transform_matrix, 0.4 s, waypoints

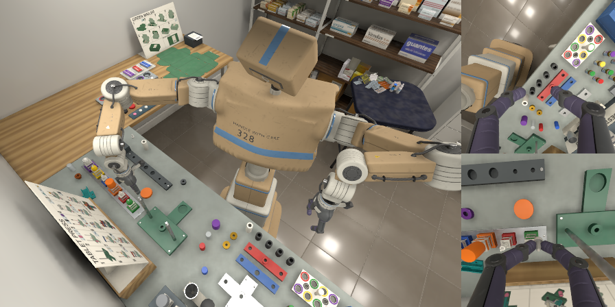R 338 -477 156, -1 1 -100, 44 90 1, 4, tips 0 -10 146, 0 11 146. L 286 244 301, 1 0 -100, 93 36 1, 37, tips 0 27 146, 0 -27 147. Base. Camera 676 43 1081, -58 -16 -80, -32 95 4
right matrix: -0.896 0.444 -0.008 0.338 0.443 0.896 0.012 -0.477 0.012 0.008 -1.000 0.156; gripper: 0.004; thumb: 0.000 -0.010 0.146; index: 0.000 0.011 0.146
left matrix: -0.362 0.932 0.006 0.286 0.932 0.362 0.003 0.244 0.001 0.006 -1.000 0.301; gripper: 0.037; thumb: 0.000 0.027 0.146; index: 0.000 -0.027 0.147
base: 0.000 0.000 0.000

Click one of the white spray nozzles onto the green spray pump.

right matrix: -0.897 0.441 -0.001 0.373 0.441 0.897 -0.003 -0.517 0.000 -0.003 -1.000 0.134; gripper: 0.000; thumb: 0.000 -0.005 0.143; index: 0.000 0.003 0.143
left matrix: -0.362 0.932 0.005 0.286 0.932 0.362 0.003 0.244 0.001 0.006 -1.000 0.301
